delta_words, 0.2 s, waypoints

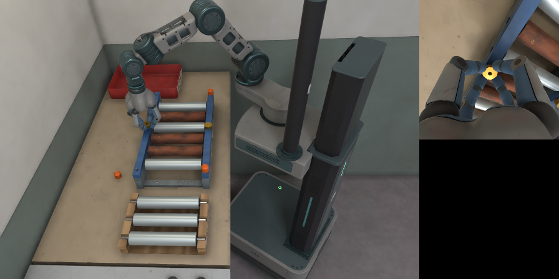R -285 826 924, 0 100 0, 95 0 -33, 22, tips 0 -19 156, 22 0 157, 0 22 157, -20 0 157. Base. Camera 933, -4 71 71, 100 5 0

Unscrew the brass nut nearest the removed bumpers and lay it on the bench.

R right 1 up 1 ccw 3 close 15t500518490i468501480m502468481r529501482 B500500500
